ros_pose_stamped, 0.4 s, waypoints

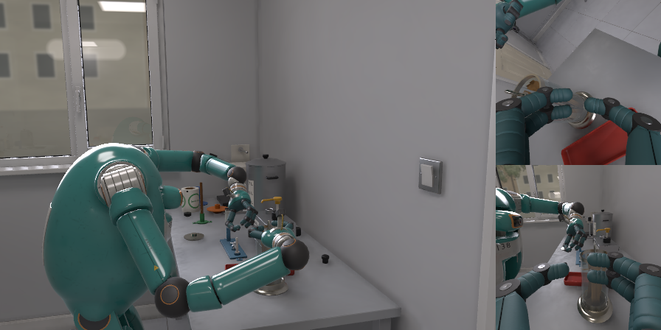R 417 -254 253, 1 100 1, 100 -1 0, 21, tips 0 -20 129, 12 18 131, -12 18 130. L 390 -36 190, -12 -76 -63, -66 54 -53, 14, tips 0 16 130, 12 -15 130, -12 -15 131. Base. Camera 79 -1420 614, 23 96 -15, 97 -24 -2
right_pose: {position: {x: 0.4170, y: -0.2536, z: 0.2533}, orientation: {x: -0.499, y: -0.498, z: -0.504, w: 0.499}}
right_gripper: {position: 0.0210}
right_thumb: {thumb_x: 0.0000, thumb_y: -0.0198, thumb_z: 0.1293}
right_index: {index_x: 0.0115, index_y: 0.0185, index_z: 0.1306}
right_middle: {middle_x: -0.0115, middle_y: 0.0181, middle_z: 0.1303}
left_pose: {position: {x: 0.3900, y: -0.0361, z: 0.1897}, orientation: {x: 0.297, y: -0.854, z: 0.378, w: 0.200}}
left_gripper: {position: 0.0136}
left_thumb: {thumb_x: 0.0000, thumb_y: 0.0158, thumb_z: 0.1297}
left_index: {index_x: 0.0115, index_y: -0.0148, index_z: 0.1303}
left_middle: {middle_x: -0.0115, middle_y: -0.0150, middle_z: 0.1306}
base: {forward: 0.0000, left: 0.0000, turn_left: 0.000}

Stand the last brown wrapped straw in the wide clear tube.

right_pose: {position: {x: 0.4170, y: -0.2535, z: 0.2534}, orientation: {x: -0.499, y: -0.498, z: -0.504, w: 0.499}}
right_gripper: {position: 0.0209}
right_thumb: {thumb_x: 0.0000, thumb_y: -0.0198, thumb_z: 0.1294}
right_index: {index_x: 0.0115, index_y: 0.0189, index_z: 0.1305}
right_middle: {middle_x: -0.0115, middle_y: 0.0182, middle_z: 0.1303}
left_pose: {position: {x: 0.4034, y: 0.0157, z: 0.1375}, orientation: {x: 0.173, y: -0.949, z: 0.240, w: 0.109}}
left_gripper: {position: 0.0138}
left_thumb: {thumb_x: 0.0000, thumb_y: 0.0158, thumb_z: 0.1289}
left_index: {index_x: 0.0115, index_y: -0.0149, index_z: 0.1302}
left_middle: {middle_x: -0.0115, middle_y: -0.0148, middle_z: 0.1308}
base: {forward: 0.0002, left: 0.0000, turn_left: 0.000}
